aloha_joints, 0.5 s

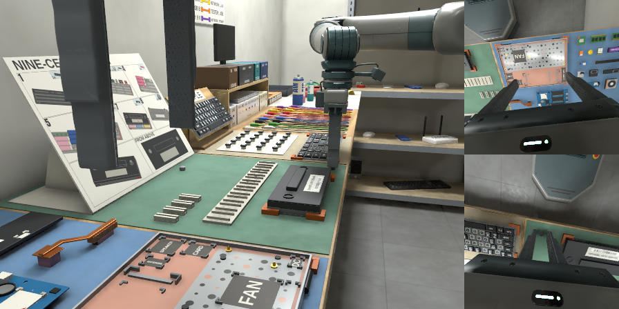R joints 90 37 -96 138 -95 86 -79, 402 -137 24, 0 0 -100, -1 100 0, 28. L joints -26 123 24 100 118 -80 22, 530 496 214, 0 0 -100, 0 100 0, 128. Torso joints 601. Base. Camera 376 781 277, 27 -93 -26, -96 -28 -1
[-0.458, 2.145, 0.424, 1.743, 2.061, -1.392, 0.379, 1.00, 1.574, 0.649, -1.681, 2.409, -1.650, 1.501, -1.386, 0.22, 0.601, 0.000, 0.000, 0.000]

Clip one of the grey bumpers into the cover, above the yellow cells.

[-0.458, 2.145, 0.424, 1.743, 2.061, -1.392, 0.379, 1.00, 1.558, 0.648, -1.691, 2.409, -1.679, 1.498, -1.384, 0.06, 0.601, 0.000, 0.000, 0.000]
